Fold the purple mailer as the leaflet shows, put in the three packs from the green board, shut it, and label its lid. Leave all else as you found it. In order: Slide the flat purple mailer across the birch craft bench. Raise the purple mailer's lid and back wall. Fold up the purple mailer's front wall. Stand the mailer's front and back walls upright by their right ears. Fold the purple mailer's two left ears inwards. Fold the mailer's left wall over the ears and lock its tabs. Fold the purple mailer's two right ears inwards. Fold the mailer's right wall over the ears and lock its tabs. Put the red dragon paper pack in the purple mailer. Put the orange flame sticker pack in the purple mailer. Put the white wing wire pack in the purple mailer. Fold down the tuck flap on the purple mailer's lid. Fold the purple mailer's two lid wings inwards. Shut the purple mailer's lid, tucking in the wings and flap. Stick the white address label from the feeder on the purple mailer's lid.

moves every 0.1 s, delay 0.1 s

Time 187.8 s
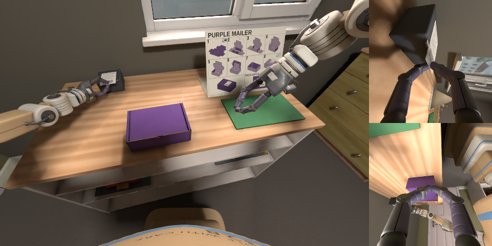C550 R545576329447585500500500400000t500494645i500508646e615517284 L404600396530524592508403523000t500506645i500494646e381559279 E500550

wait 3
L500497498
L500491499
L500484501
L499478502
L499475502
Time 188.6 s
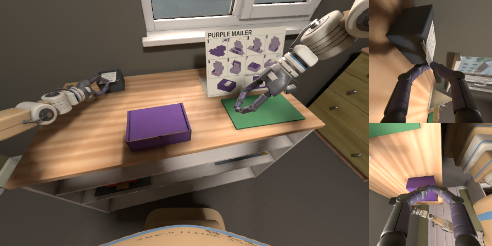C550 R545576329447585500500500400000t500494645i500508646e616517284 L404597396530524592508403523000t500506645i500494646e380557279 E500550

L499472503
L499469505
L499470505
L499473504
L500482501
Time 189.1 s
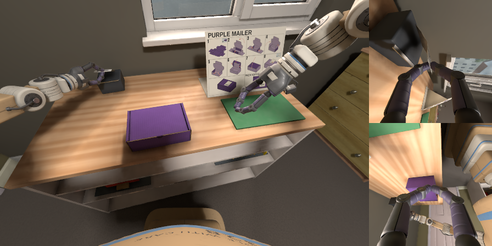C550 R545576329447585500500500400000t500494645i500508646e615517284 L403583399530524592508403523000t500506645i500494646e378550279 E500550

hold
hold
hold
hold
hold
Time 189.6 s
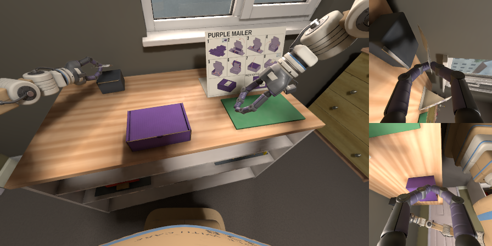C550 R545576329447585500500500400000t500494645i500508646e615517284 L402579399530524592508403523000t500506645i500494646e378548279 E500550

L502498499
hold
hold
hold
R499501514500503500500i500496499 L514498491499502500500
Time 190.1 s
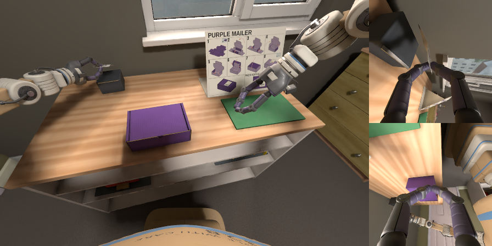C550 R545576329447585500500500400000t500494645i500508646e615517284 L403579399530524592508403523000t500506645i500494646e378548279 E500550

R498503530500506500500 L529499483499503500500
R496505541500509500500 L540499478498504500500
R496506546500510500500 L545499475498506500500
R496506544501510500500 L547498474498506500500e498494499
R497504535501509500500 L546499474497506500500e500495501
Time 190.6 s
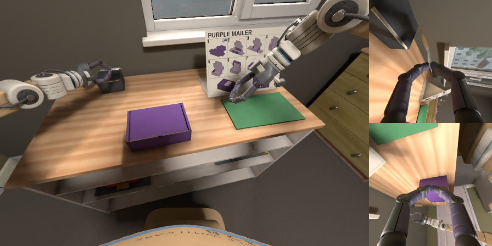C550 R543578346447585505489499401000t500494645i500508646e605518292 L418579391536527590509404525000t500506645i500494646e375547276 E500550

R499502521 L548497473497506500500e502497503
R500499507 L548498473497507500500e504499505
L547498474498506500500e506500507
L547498475498506500500e508501509
L547499475497506499500e510501511
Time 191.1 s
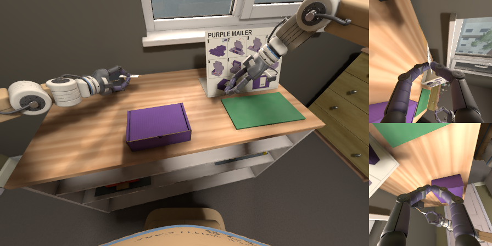C550 R542580356448585509482500402000t500494645i500508646e597518295 L443580377545531584512405528000t500506645i500494646e375545276 E500550

L547500475497506499500e513500514
L547499474498506500500
L547498474498507500500
L548498474497506500500
L547499474497506500500
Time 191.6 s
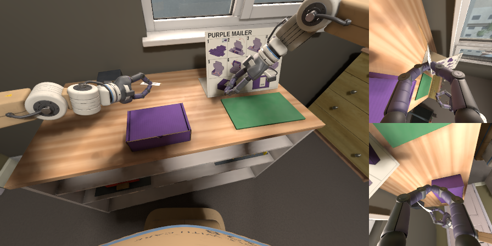C550 R542580356448585510481500402000t500494645i500508646e597518295 L468580364554534577514406531000t500506645i500494646e381546282 E500550

L548499474498506500500
L546499474498506500500e526498519
L546499474497506500500
L547499474497506500500
L547499475497506500500
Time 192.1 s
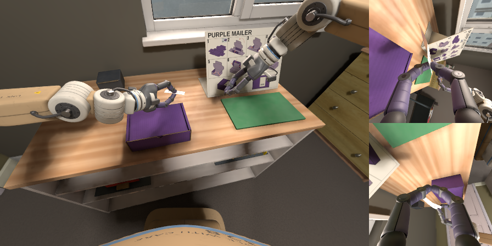C550 R542580356448585510481500402000t500494645i500508646e597518295 L493580351561537569518408534000t500506645i500494646e393545292 E500550

L546499474498506500500
L540498477498505500500
L534498480498504500500
L519499489
L506499495
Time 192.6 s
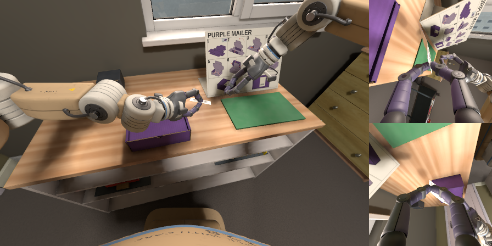C550 R542580356448585510481500402000t500494645i500508646e597518295 L516580339568540562521409536000t500506645i500494646e410545300 E500550

hold
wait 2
Ri500497499
hold
L498498499
hold
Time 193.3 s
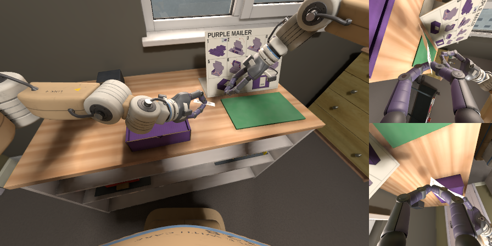C550 R542580356448585510481500402000t500494645i500508646e597518295 L517580338568540561521409536000t500506645i500494646e412545300 E500550

hold
L499499499
Le500498500
hold
hold
B499499503
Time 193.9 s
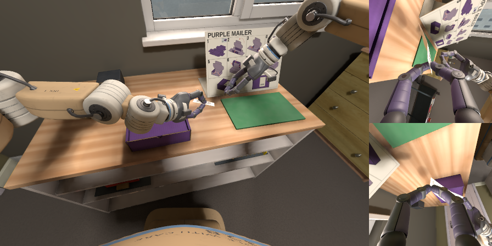C550 R542580356448585510481500402000t500494645i500508646e597518295 L517580338568540561521409536000t500506645i500494646e411544300 E500550

B498497515
B495495531
B493492547
B491490560
B490489566
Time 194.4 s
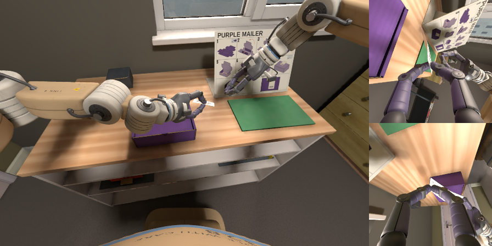C550 R542580356448585510481500402000t500494645i500508646e597518295 L517581338568540561521409536000t500506645i500494646e411544300 E500550

B490488569
B490488569
B491490562
B492492552
B494493539
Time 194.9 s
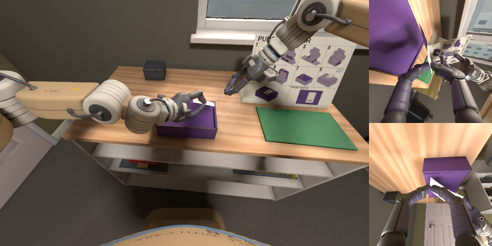C550 R542580356448585510481500402000t500494645i500508646e597518295 L517580338568540561521409536000t500506645i500494646e411544300 E500550

B497496523
hold
hold
hold
hold
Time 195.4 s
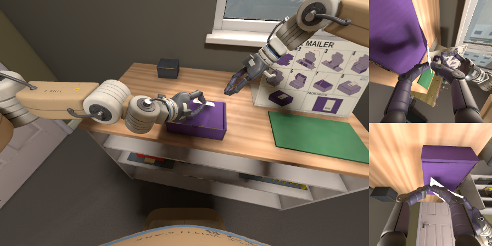C550 R542580356448585510481500402000t500494645i500508646e597518295 L517581338568541561521409536000t500506645i500494646e411544300 E500550

R487502499 L500507502500497500500
R474506501 L501516504500495500500
R463509502i500496498 L500519502
R459511503 L499516498
R465518502501499500500 L499509497
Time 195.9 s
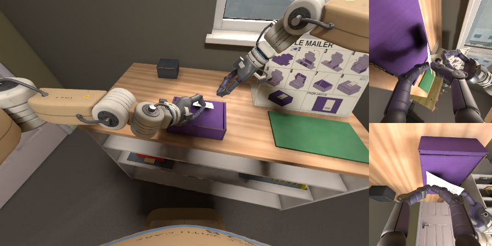C550 R533582357448585509482500402000t500494645i500508646e591520298 L517586339565541564520409537000t500506645i500494646e413549300 E500550

R477524500
R489525499
R497521499 L500498499
R500516498i500497499
R501512498
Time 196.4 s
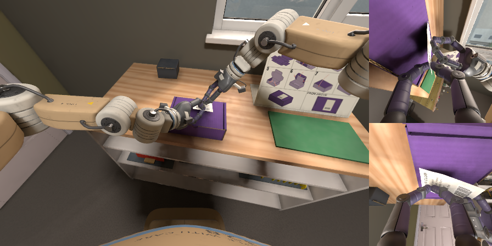C550 R522594358448585509483500402000t500494645i500508646e584527301 L517589339565541564520409537000t500506645i500494646e413551299 E500550

R500506498
Rt500504498i500493497
Rt500509496i500486493
Rt500512495i500481491
hold
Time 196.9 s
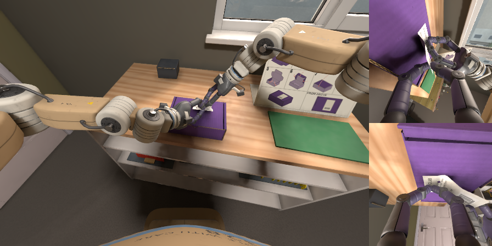C550 R522597358447585510482501402000t500496644i500508646e585529301 L517589339565541564520409537000t500506645i500494646e413551300 E500550

hold
Rt500511495 Lt500492496i500510496
Ri500481491 Lt500497499i500503499
Rt500512495 Lt500501500i500499500
Lt500503500i500497500
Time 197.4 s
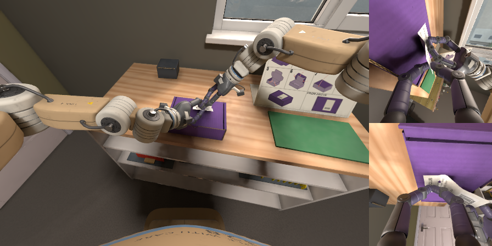C550 R522597359448585510482501402000t500496645i500507646e585529301 L517589339565541564520409537000t500506645i500494646e413551300 E500550

Lt500505500i500495500
Ri500480491 Lt500510500i500490500
Lt500508500i500489500
Li500490500
hold
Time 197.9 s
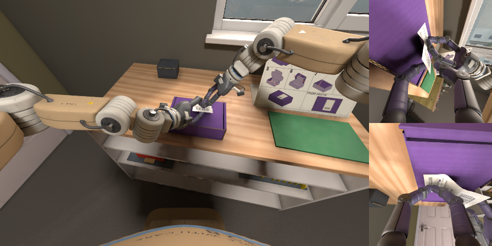C550 R522597359447584510482501402000t500497645i500508646e585529301 L517589339565541564520409537014t500516646i500485646e413551300 E500550

Li500496501
hold
Li500500501
L499499497i500502500
L497500489i500503500
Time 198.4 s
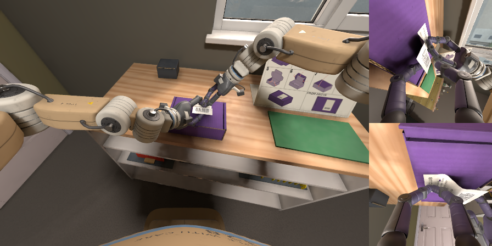C550 R522597359447584510482501402000t500497645i500507646e585529301 L517589339565541564520409537022t500517645i500478647e413551300 E500550

L493500481i500503500
L485498478i500503500
L476494479t500508501i500495500
L465488485t500517501i500485500
L456482492501502501500e456479483
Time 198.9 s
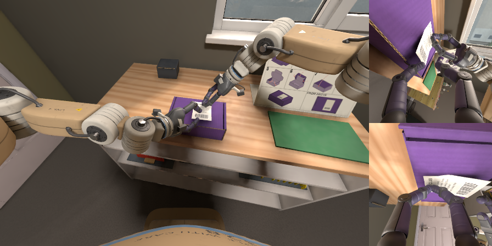C550 R522597359447584510482501402000t500497645i500507646e585529301 L513589332565540564520409537019t500517646i500481647e407551298 E500550

L452477500503505504500
L452475505504508507500i500496499
L454475507504509510500
R500502497 L454474508504509510500
R499495493t500506496i500487493 L460476507504509509500
